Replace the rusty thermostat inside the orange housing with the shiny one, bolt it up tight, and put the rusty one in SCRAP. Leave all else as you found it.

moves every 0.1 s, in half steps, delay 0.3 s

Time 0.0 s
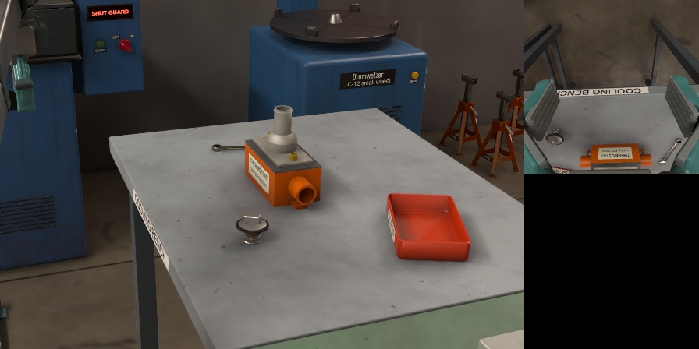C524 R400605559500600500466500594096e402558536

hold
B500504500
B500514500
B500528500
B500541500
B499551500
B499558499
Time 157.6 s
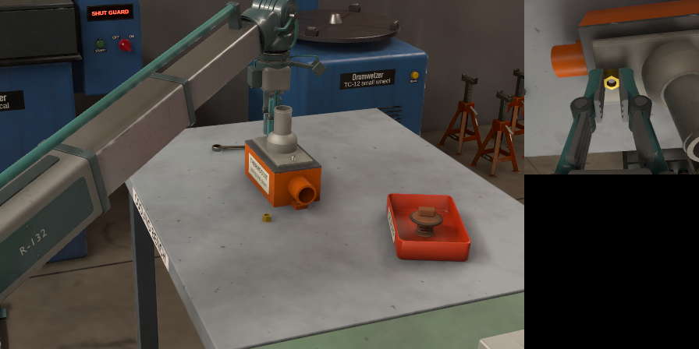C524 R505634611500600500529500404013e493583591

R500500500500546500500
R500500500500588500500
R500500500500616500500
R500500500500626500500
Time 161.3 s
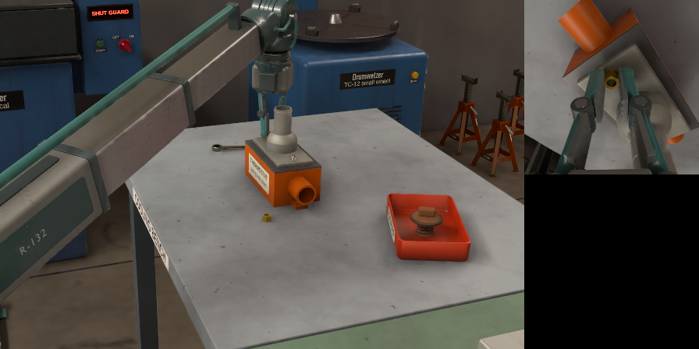C524 R505635611500600500597500477016e492584591

R500500500500412500500
R500500500500384500500
R500498500500374500500
R500498500500372500500
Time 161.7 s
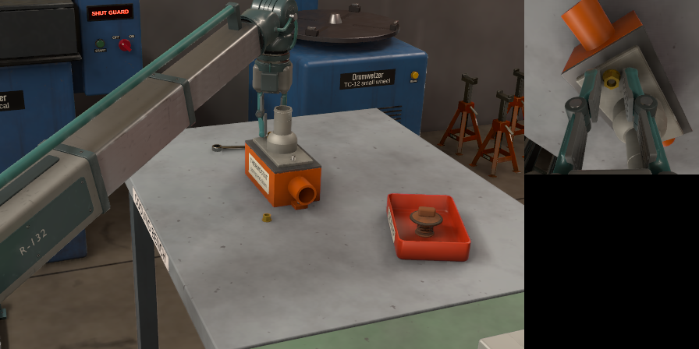C524 R505635611500600500600500492021e492584591

R500500500500370500500
R500500500500370500500
R500500500500372500500
R500500500500372500500
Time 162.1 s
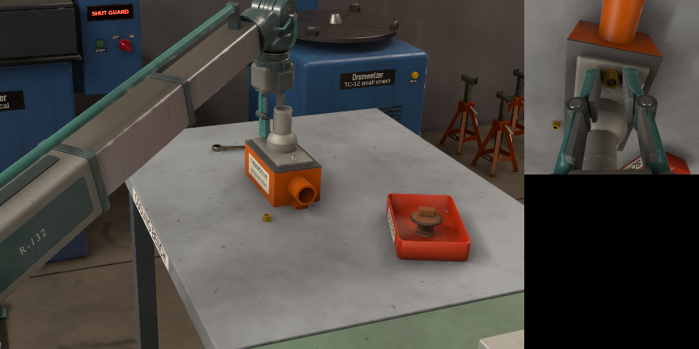C524 R505634611500600500577500564021e492583591

R500500500500372500500
R500500500500370500500
R500500500500370500500
R500500500499370501500
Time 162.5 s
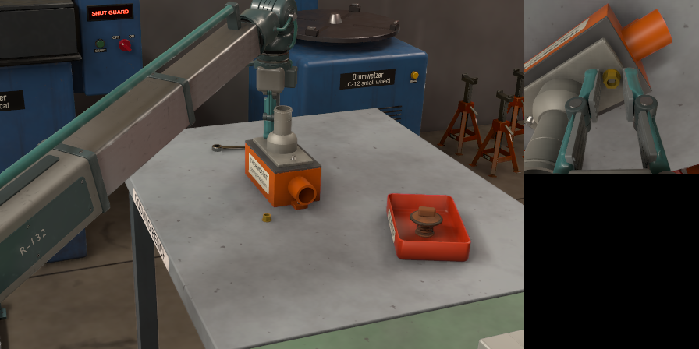C524 R505635611500600500507500600021e492583590

R500500500499372501500
R500500500500372500500
R500500500500372500500
R500500500500370500500
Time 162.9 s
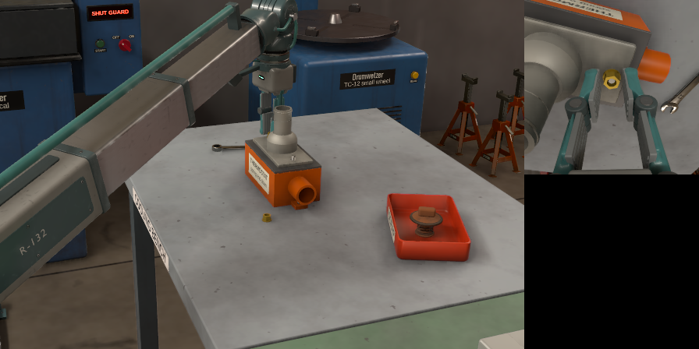C524 R505635611500600500432500574021e492583590

R499500501500370500500
R499500501500370500500
R500500500500372500500
R500500500500372500500
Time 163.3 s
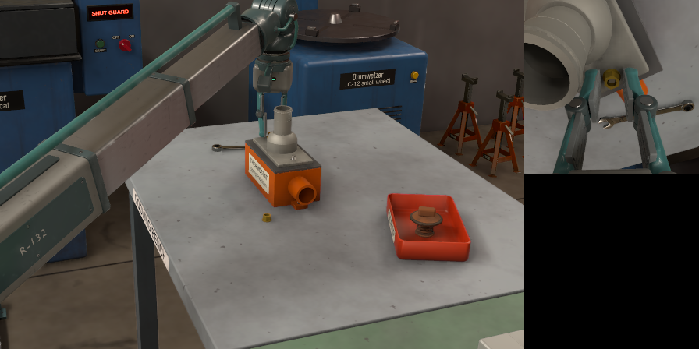C524 R505635611500600500400500503021e493583590

R500500500500372500500
R500500500500370500500
R500500500500370500500
R500500500500370500500
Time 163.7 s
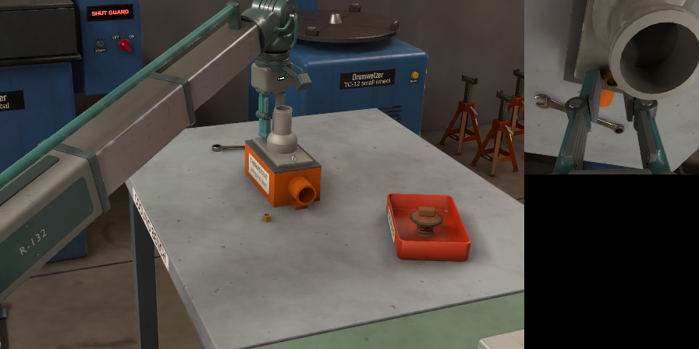C524 R505635611500600500429500430021e492583591

R500500500500378500500
R500500500500416500500
R500500500500458500500
hold
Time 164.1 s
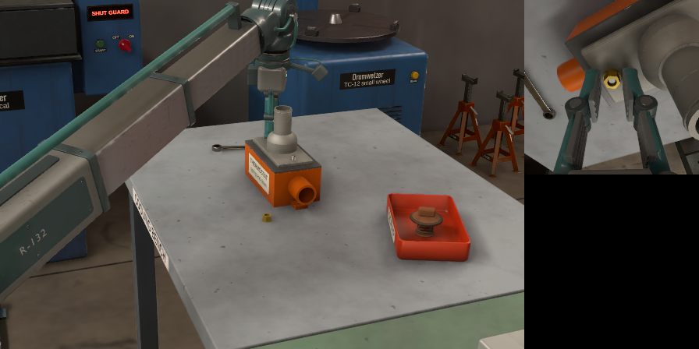C524 R505635611500600500501500400021e492583591

hold
hold
R500500500500500500479
hold
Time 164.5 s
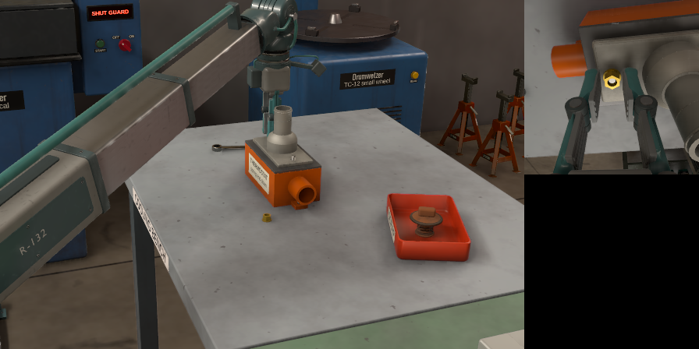C524 R505635612500600500529500404021e492583591

hold
R500500500
hold
hold
R500500500500508500500
